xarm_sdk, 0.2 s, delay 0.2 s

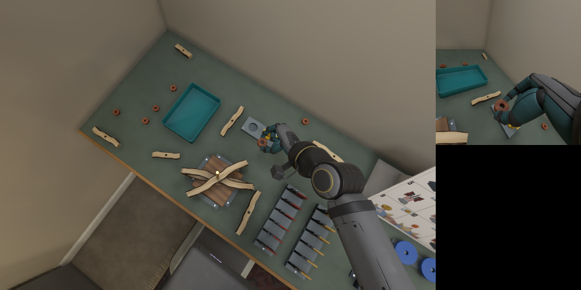R 513 190 214, -21 36 -91, 85 52 1, 12, tips 13 21 105, 13 54 106, 6 37 58. Base. Camera 334 216 729, 19 13 -97, 58 -82 0
arm.set_servo_cartesian([512.9, 189.8, 214.2, 179.6, -24.7, 121.5])
arm.set_gripper_position(128)
arm.move_thumb(13.3, 20.6, 104.6)
arm.move_index(13.1, 53.6, 106.0)
arm.move_middle(5.7, 37.0, 58.2)
base.move(0.0, 0.0, 0.0)

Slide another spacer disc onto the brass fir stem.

arm.set_servo_cartesian([422.6, 212.9, 299.8, 179.8, -24.7, 135.1])
arm.set_gripper_position(0)
arm.move_thumb(13.3, 26.1, 103.7)
arm.move_index(13.8, 48.1, 104.7)
arm.move_middle(5.6, 36.9, 58.8)
